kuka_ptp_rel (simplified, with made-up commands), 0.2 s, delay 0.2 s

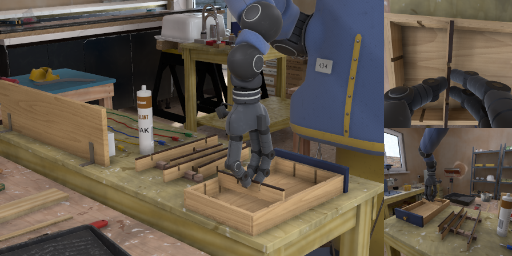R joints 126 -3 -127 89 -51 39 4, 759 169 72, -5 0 -100, -100 2 5, 0, tips 0 -11 176, 15 11 178, -15 11 178. Torso joints 451. Camera 1707 989 550, -66 -70 -28, -72 69 -2

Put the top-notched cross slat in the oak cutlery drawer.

PTP_REL {A1 -0.76, A2 -0.28, A3 -0.30, A4 -0.70, A5 -0.01, A6 0.60, A7 -0.41}
